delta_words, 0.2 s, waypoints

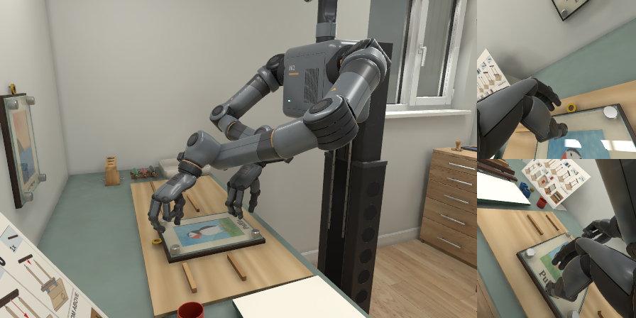R 19 355 841, -2 100 -2, -70 -3 -71, 37, tips 16 20 123, 26 73 125, 6 74 124, -13 40 66. L -183 355 758, -1 100 -3, 68 3 73, 37, tips 17 -20 123, 26 -74 125, 6 -73 124, -13 -41 66. Base. Camera 425, 0 23 97, 100 0 0

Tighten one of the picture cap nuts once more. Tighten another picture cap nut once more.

R left 14 down 2 away 38 ccw 16 close 1t500499500i500500499m500501499r500500500 L left 15 down 1 away 37 ccw 5 open 1t500500500i500499500m500500500r500500500 B500500500
